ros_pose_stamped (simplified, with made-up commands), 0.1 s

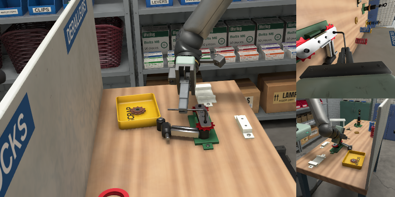R 572 21 87, 19 85 -49, 10 48 87, 3. Camera 662 825 529, 0 -89 -46, -100 4 -6
pose: {position: {x: 0.5725, y: 0.0210, z: 0.0866}, orientation: {x: 0.091, y: 0.859, z: 0.500, w: 0.056}}
gripper: {position: 0.0027}

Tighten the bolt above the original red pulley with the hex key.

pose: {position: {x: 0.5666, y: 0.0072, z: 0.0867}, orientation: {x: 0.161, y: 0.853, z: 0.488, w: 0.090}}
gripper: {position: 0.0000}
